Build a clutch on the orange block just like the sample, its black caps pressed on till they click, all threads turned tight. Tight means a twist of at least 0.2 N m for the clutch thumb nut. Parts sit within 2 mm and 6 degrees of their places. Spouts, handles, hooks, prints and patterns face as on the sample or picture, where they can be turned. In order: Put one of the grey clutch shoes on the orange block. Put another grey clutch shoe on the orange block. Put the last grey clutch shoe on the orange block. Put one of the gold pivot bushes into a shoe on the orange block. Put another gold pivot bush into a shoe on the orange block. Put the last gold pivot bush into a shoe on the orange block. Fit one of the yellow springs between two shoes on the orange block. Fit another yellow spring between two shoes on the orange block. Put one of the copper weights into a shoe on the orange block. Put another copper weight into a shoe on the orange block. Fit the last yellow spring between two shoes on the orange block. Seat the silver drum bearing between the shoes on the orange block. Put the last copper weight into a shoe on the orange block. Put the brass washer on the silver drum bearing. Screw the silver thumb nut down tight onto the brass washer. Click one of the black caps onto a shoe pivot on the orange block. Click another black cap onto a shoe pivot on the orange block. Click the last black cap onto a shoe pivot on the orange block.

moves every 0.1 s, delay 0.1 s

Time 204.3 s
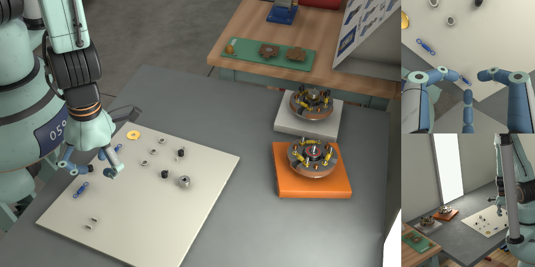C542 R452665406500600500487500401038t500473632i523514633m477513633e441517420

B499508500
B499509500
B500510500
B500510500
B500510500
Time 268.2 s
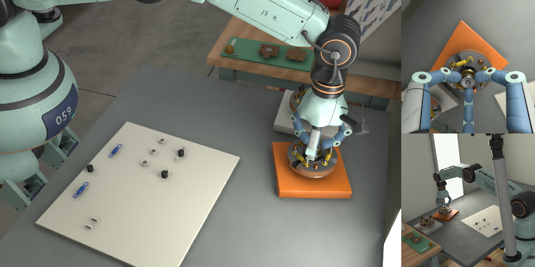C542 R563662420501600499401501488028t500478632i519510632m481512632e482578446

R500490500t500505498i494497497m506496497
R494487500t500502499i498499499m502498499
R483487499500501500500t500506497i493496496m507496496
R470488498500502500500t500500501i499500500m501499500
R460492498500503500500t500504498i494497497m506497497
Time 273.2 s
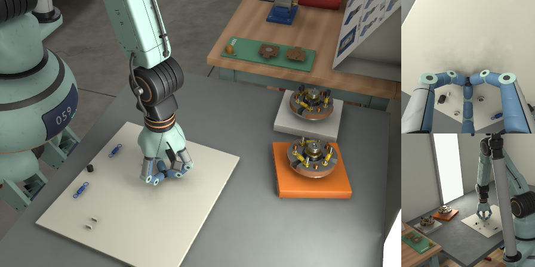C542 R484678414500600500401500513009t500488632i511506632m489506632e454538438

R501478500500499500500
R503473500500498500500
R512472499500493500500
R521473499500486500500
R530478499500478500500
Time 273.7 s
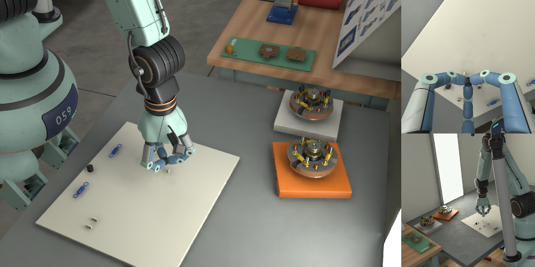C542 R488666414500600500400500505009t500488632i511506632m489506632e448531444

R536483498500472500500
R539487498501468501500
R540489498501466500500
R541491498500466500500
R541493498500466499500
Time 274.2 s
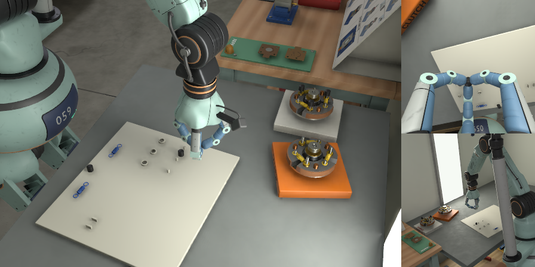C542 R508657413500600500413500451009t500488632i511506632m489506632e455535445

R540495498500466499500
R541497498500465500500
R541498498500465500500
R541499498500466499500
R541499498500466499500
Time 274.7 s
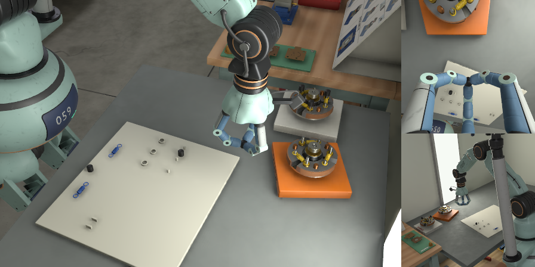C542 R530655413499600500460500408009t500488632i511506632m489506632e465546444

R540500498500465500500
R537502498501465500500
R534503498501466499500
R530504498500469499500
R525504499500473499500
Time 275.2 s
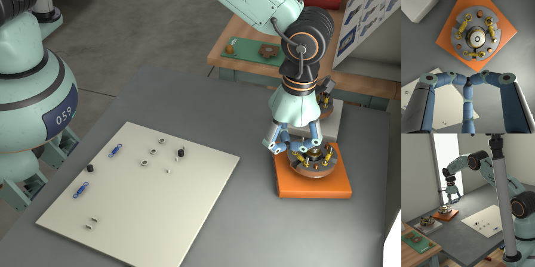C542 R550655412500600500523501403009t500488632i511506632m489506632e476564443

R521506500500480499500
R516508499500488500500
R509510499500494500500
R503509500
R500505500
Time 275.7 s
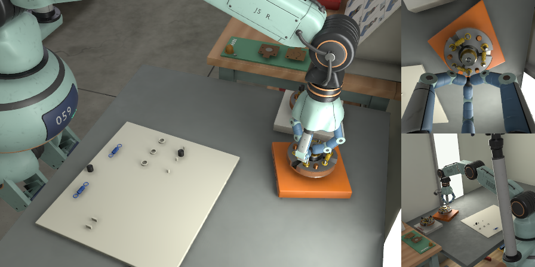C542 R559659412500600500549501413009t500488632i511506632m489506632e480575442

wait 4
R500500500
hold
hold
R500502500
R500503500
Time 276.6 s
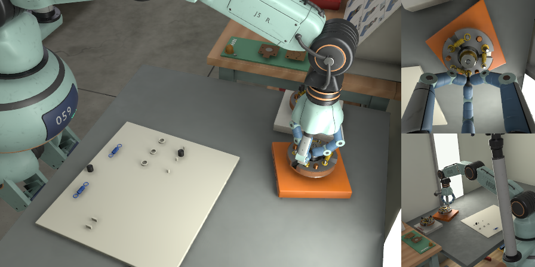C542 R558660412500600500548500412009t500488632i511506632m489506632e480575442

R500504500
R500504500
R500504500
R500503500
R500503500
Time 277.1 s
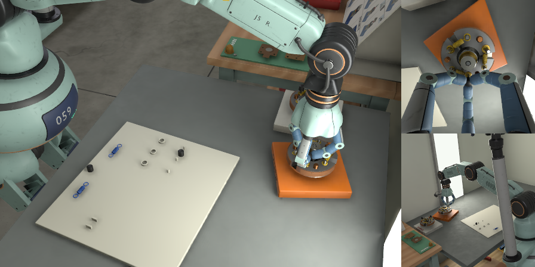C542 R558662412500600500548500412009t500488632i511506632m489506632e481576442

R500503500
hold
hold
hold
Rt500502499i497498498m503498498
Rt500501500i499500500m501500500
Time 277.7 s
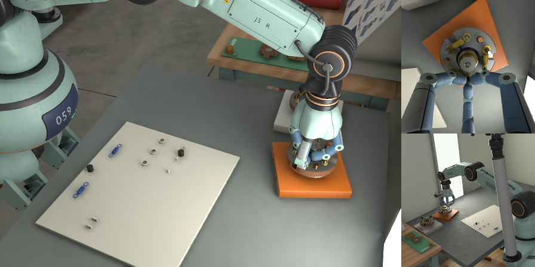C542 R558663412500600500548500412009t500488632i511506632m489506632e481577442

Rt500498500i502501500m498501500
Rt500497500i502501500m498501500
hold
hold
Ri501501500
Rt500499500m499501500
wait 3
R500496500
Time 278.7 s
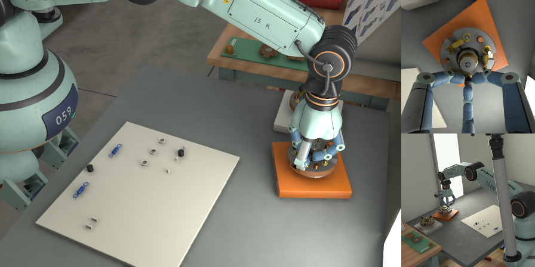C542 R558663412500600500548500412016t500484632i514508632m486508632e481577442

R500492500
R500491500
R500493500
hold
R500499500
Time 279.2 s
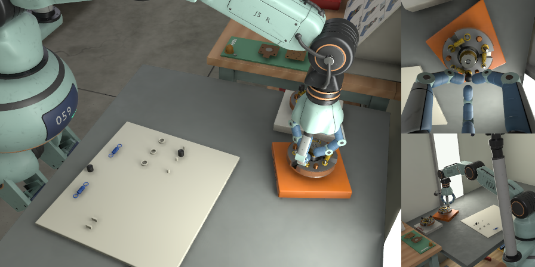C542 R558660412500600500548500412016t500484632i514508632m486508632e480575442

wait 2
Rt500505500i496498500m504498500
hold
Ri496498500m504498500
Rt500504500i496498500m504497500
Rt500504500i496498500m504497500
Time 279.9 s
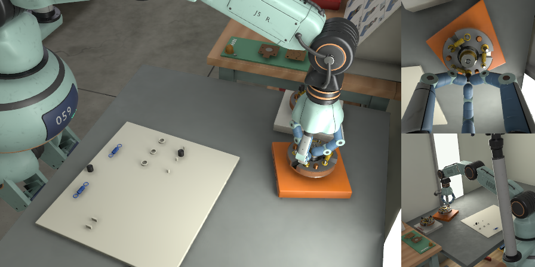C542 R558660412500600500548500412007t500489632i510506632m490506633e480575442

Rt500504500i496498500m504497500
Rt500504501i496498500m505498500
Rt500501500i499500499m501500499
Rt500502498i496498497m504498497
Rt500503498i496497497m504497497
R500501500
R500503500
R500505500
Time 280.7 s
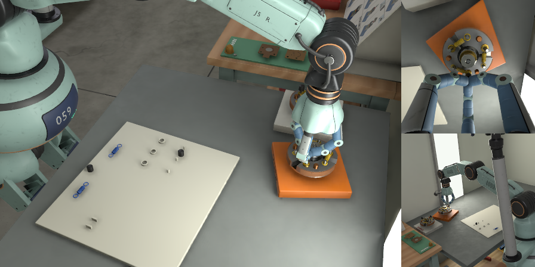C542 R558660412500600500548500412000t500493633i507504633m493504633e480575442

R500508500
R500513500
R500516500500500500500t500508495i489493492m511494492
R500519500t500513491i483489485m518490485
R500521501t500515489i480488482m521489482
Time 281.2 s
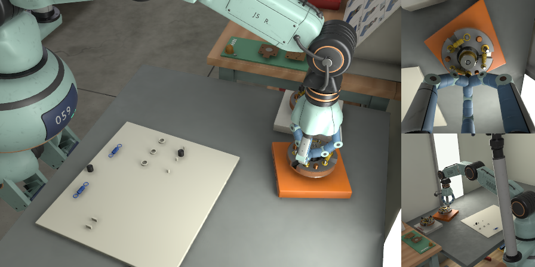C542 R559661412501600500548499412000t500494630i506504631m493503631e480576442

R500523501
R500524500t500514491i481488484m520489484
R500525500
hold
hold
R500517500
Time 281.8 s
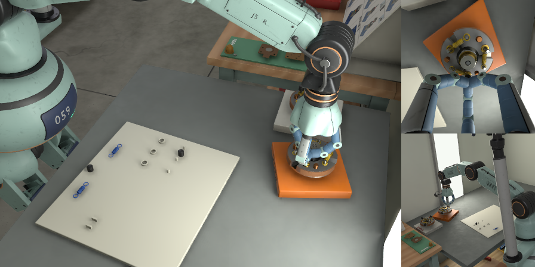C542 R559661412502600499548499412000t500494629i505504630m494504630e480576442

R500510500
R500505500
R500501500
R500500500
Ri481489482m520489482
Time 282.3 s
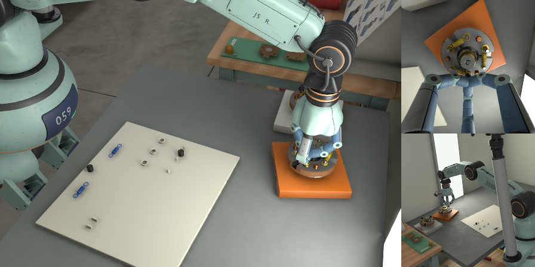C542 R559661412500600500548500412000t500494631i505503632m494503632e480575442

Rt500514489
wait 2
R500500501t500509493i487492488m514492488
R500499501t500498498i499499496m502499496
R500499500t500490501i508504500m493505500
Rt500490502i509505501m492505501
R499502500t500492502
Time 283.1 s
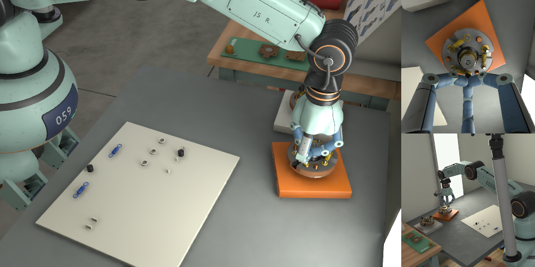C542 R559660412500600500548500412009t500487632i510506631m490506631e480575442

R500504500
R500506500
R500506500
R500504500
R500503500
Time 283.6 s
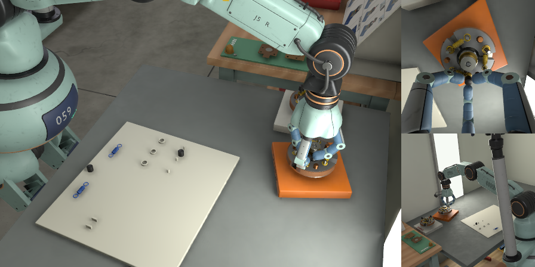C542 R558663412500600500548500412017t500483632i514508633m486508633e480576442

hold
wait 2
Rt500505500i496498500m504497500
hold
Rt500505500i496497500m505497500
Rt500499500i499499499m501500499
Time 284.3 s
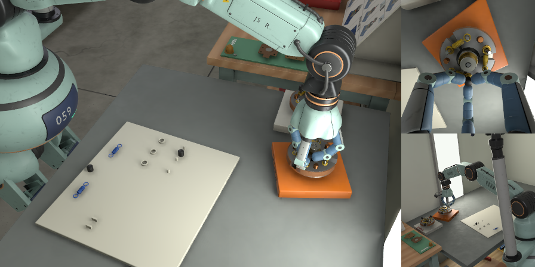C542 R558663412500600500548500412010t500487633i512507633m488506634e480576442

Rt500502498i497498497m504498496
Rt500504497i493496495m507496494
Rt500506496i492496494m509495494
hold
Rt500503498i495498497m505497497
hold
hold
R500499500
R500498500
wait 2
Ri496497497
Rt500501499i499499499m502499499
Rt500499500i501501500m499501500
Rt500497500i503502500m497502500
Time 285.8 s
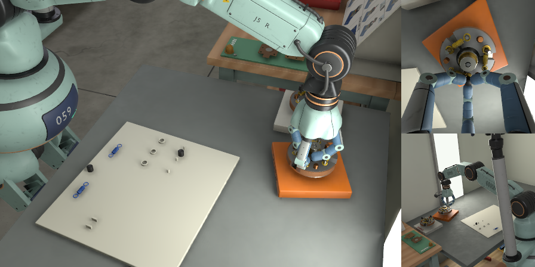C542 R558663412500600500548500412011t500487632i512507633m488506633e480576442

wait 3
Rt500499500
hold
hold
R500494500t500498500i501501500m499501499
R498488500m499501499
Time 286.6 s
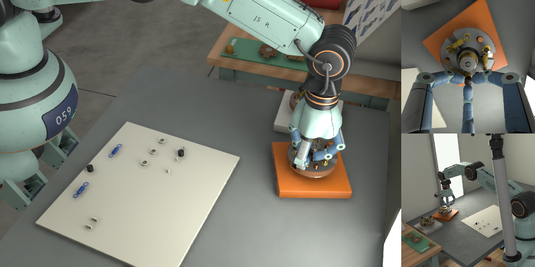C542 R558662412500600500548500412017t500483632i514508632m486508633e480576442

R488485501m499501500
R477487502500502500500i501500500
R465490503500504500500
R455494503500506501500
R450495503500509501500
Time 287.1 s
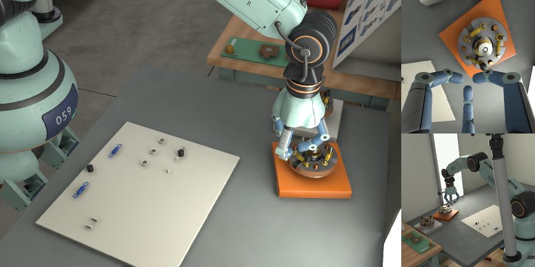C542 R544656413501600500544500410020t500482632i516509632m485509633e472556443

R449497504500511500500
R447499504500512500500
R446500504500512501500
R446500504501512501500
R448501505501512501500
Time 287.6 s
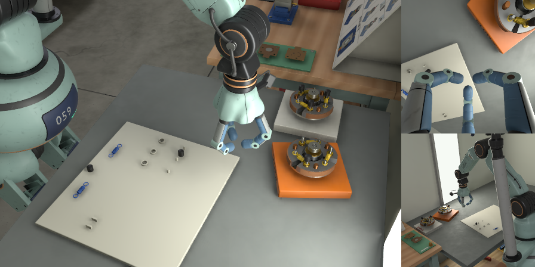C542 R516655414501600500523499403020t500482632i516509632m485509633e457537445

R448502504500513501500
R448502504500512501500
R448503504500512501500
R448504504500512501500
R448505504501512501500
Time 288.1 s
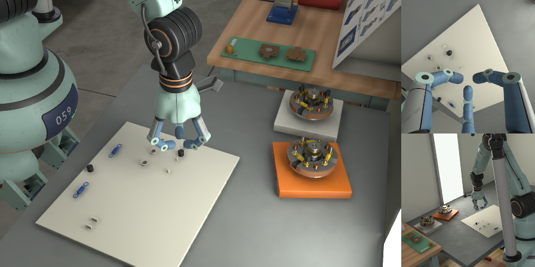C542 R488657416501600499500499400020t500482632i516509632m485509633e443526447

R448506504501512501500
R449508503500512501500
R449509503500512501500
R450510504500512501500
R454512504500512501500
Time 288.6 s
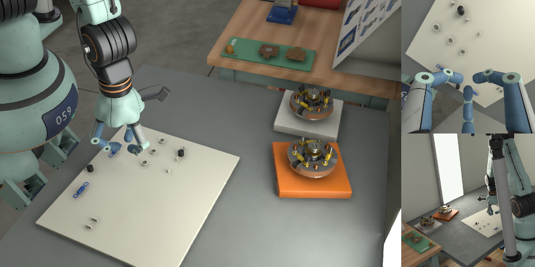C542 R459661417500600500477500403020t500482632i516509632m485509633e434521446

R461515503500511501500
R467516502500509500500
R476517502500507500500
R485517501500504501500
R493515500500502501500
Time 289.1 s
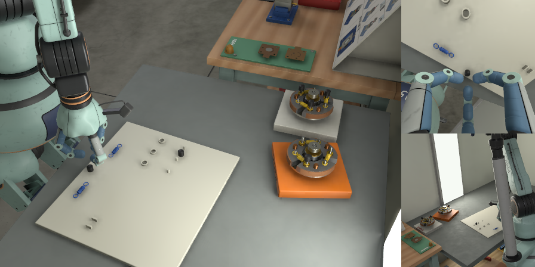C542 R444670418500600500463500407020t500482632i516509632m485509633e434524439

R497511500
R499506501
R500502501
hold
hold
hold
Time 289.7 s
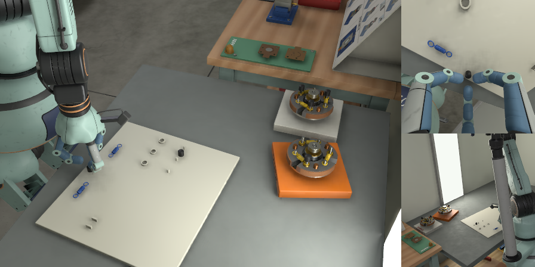C542 R443673418500600500462500408020t500482632i516509632m485509633e436526437

R500503500
R500507501
R500509500
R500508500
R500507500
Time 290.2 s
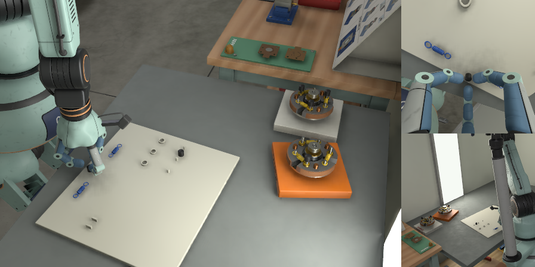C542 R443676418500600500462500408020t500482632i516509632m485509633e438529434

R500507500
R500505500
R500503500
hold
hold
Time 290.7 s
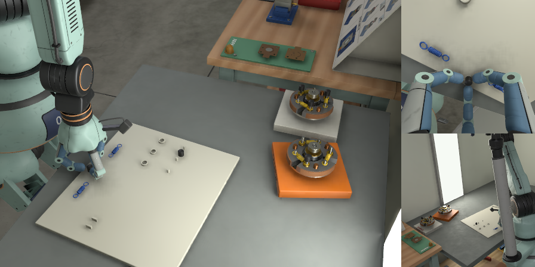C542 R443679418500600500462500408020t500482632i516509632m485509633e439531432

hold
Rt500505500i496498500m504498500
hold
Ri496498500m504498500
Rt500504501i496498500m504497500
Rt500499500i499500499m501500499
Rt500501499i497498498m503498498
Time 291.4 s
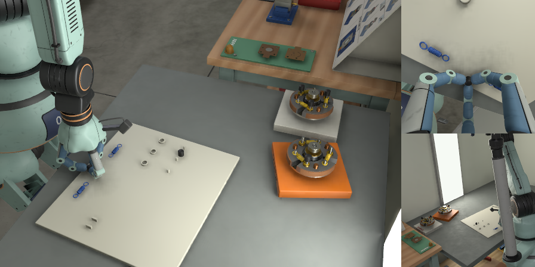C542 R443679418500600500462500408011t500487633i512507633m488507633e439530432

Rt500503496i495497495m506497495
Rt500505496i493496495m507496495
Rt500504497
Ri494497497
hold
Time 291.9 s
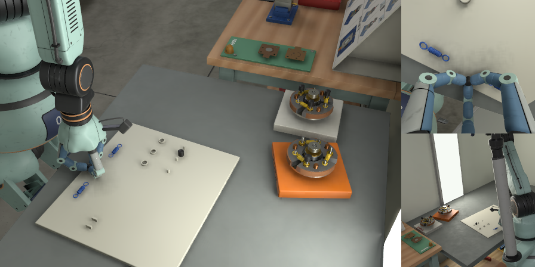C542 R443679418500600500462500408009t500487631i511506631m489506632e439530432

hold
R501494500
R501486500
R502477501
R506471500
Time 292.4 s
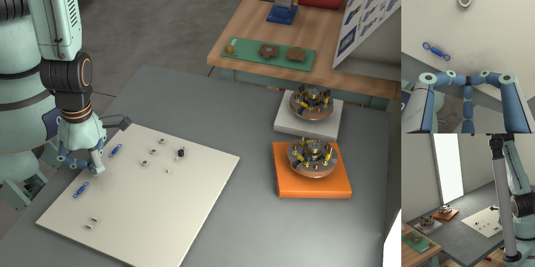C542 R444675418500600500462500408009t500487631i511506632m490506632e436526437

R520471501500498500500
R535474502500495500500
R546479502500492500500
R551484502500490500500
R552489503500489500500
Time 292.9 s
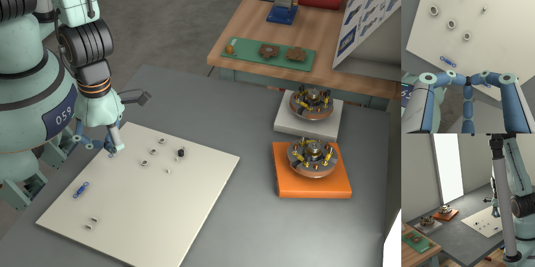C542 R460661420500600500471500404009t500487631i511506632m490506632e434521449

R553491503500488500500
R553492503500487499500
R553494503501487499500
R553495503501487499500
R554496503500487499500
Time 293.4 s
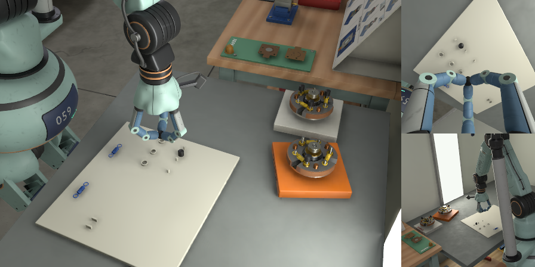C542 R489656422500600500493500400009t500487631i511506632m490506632e445526450

R554497504500487499500
R554498504500488500500
R553499503500487500500i495496496m505496496
R553500503500487499500
R554500503500487499500
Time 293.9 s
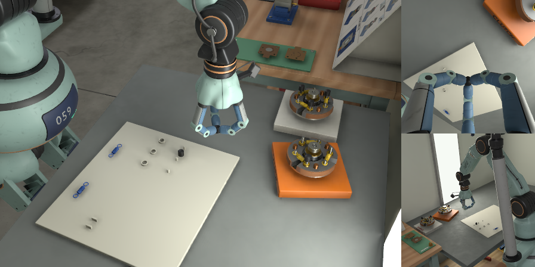C542 R518655424499600500518500402009t500487631i511506632m490506632e459537450

R553501503500487499500
R553502503500487499500
R551503503500488499500
R544504502500489499500
R539504502500491499500
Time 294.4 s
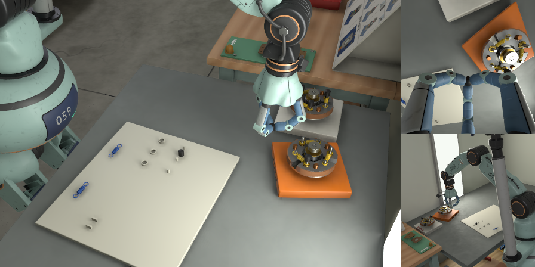C542 R546655427499600500540500409009t500487631i511506631m490506631e474555450

R532506502500494499500
R524508502500496499500
R513509501
R505508499500499499500
R500505499
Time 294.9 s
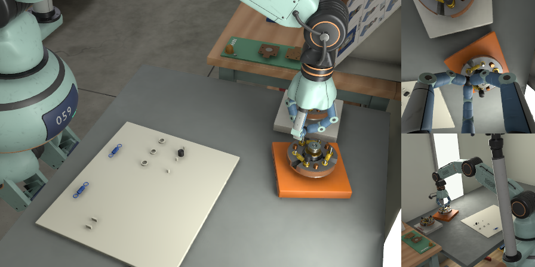C542 R559659428500600500548500413009t500487631i511506631m490506631e480568450

hold
R500500500
hold
hold
hold
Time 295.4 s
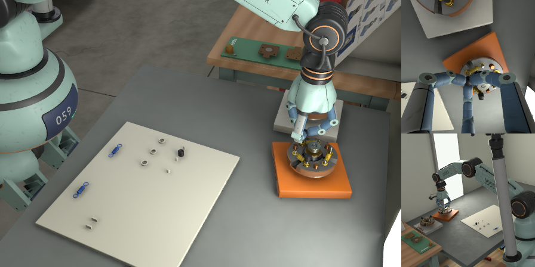C542 R559660428500600500549500413009t500487631i511506631m490506631e480568450

hold
R500501500
R500503500
R500504500
R500503500
